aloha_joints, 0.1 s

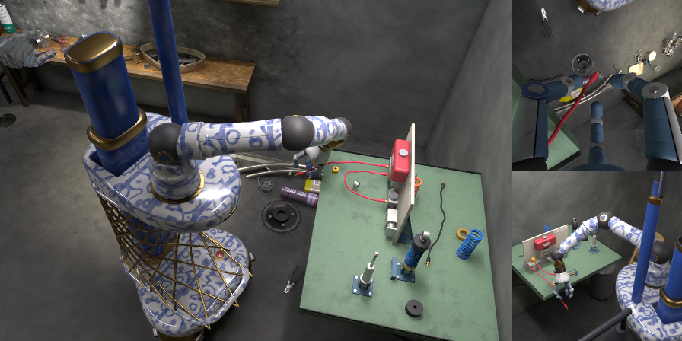R joints -31 77 45 79 144 -59 101, 250 432 665, -38 -10 -92, -86 40 31, 43, tips 0 -30 146, 25 15 147, -26 15 147. Torso joints 475. Base. Camera 743 -520 1923, -38 51 -77, 80 60 0
[-0.537, 1.344, 0.794, 1.376, 2.510, -1.023, 1.771, 0.30, 0.000, -0.030, 0.146, 0.025, 0.015, 0.147, -0.026, 0.015, 0.147, 0.475, 0.000, 0.000, 0.000]

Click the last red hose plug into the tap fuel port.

[-0.568, 1.408, 0.792, 1.295, 2.517, -1.055, 1.744, 0.24, 0.000, -0.024, 0.146, 0.021, 0.012, 0.147, -0.023, 0.013, 0.147, 0.475, 0.000, 0.000, 0.000]
